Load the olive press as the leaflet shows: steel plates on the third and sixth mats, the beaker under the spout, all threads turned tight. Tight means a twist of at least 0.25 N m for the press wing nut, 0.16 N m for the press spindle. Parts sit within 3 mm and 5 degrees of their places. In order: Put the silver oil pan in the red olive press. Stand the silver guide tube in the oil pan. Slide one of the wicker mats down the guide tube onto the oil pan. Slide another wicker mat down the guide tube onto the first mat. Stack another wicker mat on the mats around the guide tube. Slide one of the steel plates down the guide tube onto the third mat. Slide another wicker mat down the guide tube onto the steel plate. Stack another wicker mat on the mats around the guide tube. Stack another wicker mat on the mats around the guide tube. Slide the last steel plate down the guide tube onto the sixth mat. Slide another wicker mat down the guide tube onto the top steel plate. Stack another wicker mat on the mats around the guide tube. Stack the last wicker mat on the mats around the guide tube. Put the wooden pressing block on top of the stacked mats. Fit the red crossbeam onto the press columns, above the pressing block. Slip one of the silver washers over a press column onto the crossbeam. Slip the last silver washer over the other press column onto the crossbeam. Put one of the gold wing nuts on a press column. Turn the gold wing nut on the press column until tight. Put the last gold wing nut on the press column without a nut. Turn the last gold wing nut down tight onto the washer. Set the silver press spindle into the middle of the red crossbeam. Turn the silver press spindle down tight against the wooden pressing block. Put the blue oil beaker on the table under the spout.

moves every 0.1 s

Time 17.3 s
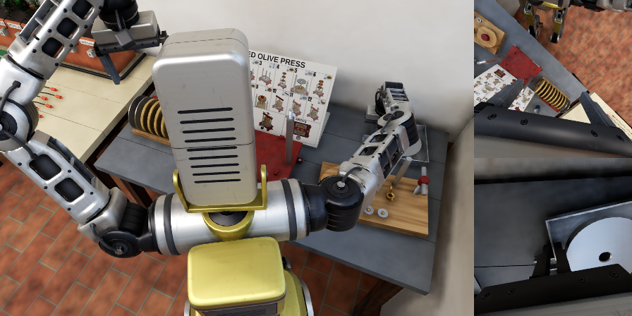C554 R611747451500600500597500476012e590664388 L444609390500600500400500491110e399588345

hold
hold
hold
R500501499500500500488
hold
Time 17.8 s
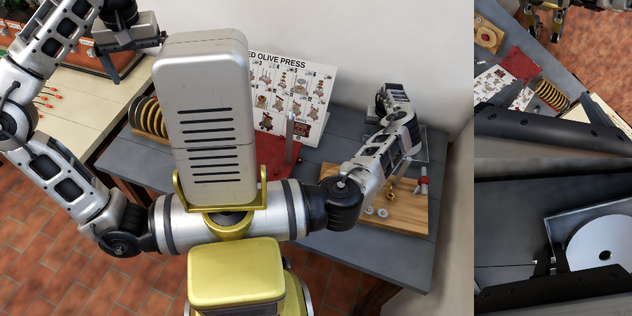C554 R611747450500600500597500475002e591663387 L444609390500600500400500491110e399588345

hold
hold
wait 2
R489501498
R479500496
R473500495
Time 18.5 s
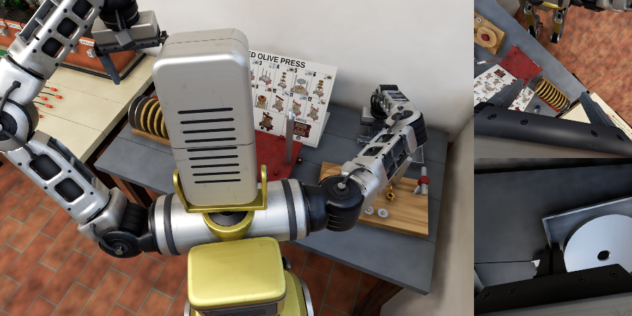C554 R605747449500600501597500475003e593661386 L444609390500600500400500491110e399588345

R473500495
R473500495e502489499
R473500494
R475500495
R480500496499500500510e502502497
